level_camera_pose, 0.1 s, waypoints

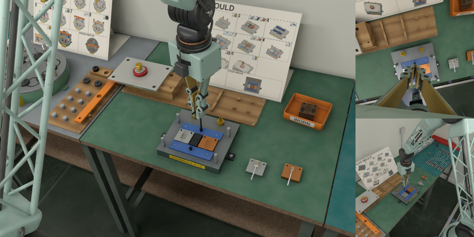R -6 759 768, 0 100 0, 68 0 -73, 3. Base. Camera 1672, -7 72 70, 100 9 0
R499690442500600500568500427003 B500500500

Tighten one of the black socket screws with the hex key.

R498691442500600500564500423000
